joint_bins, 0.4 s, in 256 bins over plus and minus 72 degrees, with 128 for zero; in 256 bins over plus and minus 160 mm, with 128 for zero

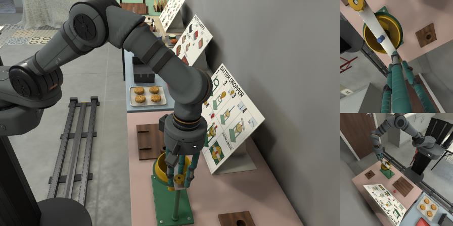R joints 29 2 43 81 -18 66 -151, 563 -304 965, -1 0 -100, 98 19 -1, 37. Torso joints 797. Base. Camera 426 -753 1541, 17 78 -60, 98 -18 5

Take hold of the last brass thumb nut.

128 128 128 128 128 128 130 44 128 128 128 128
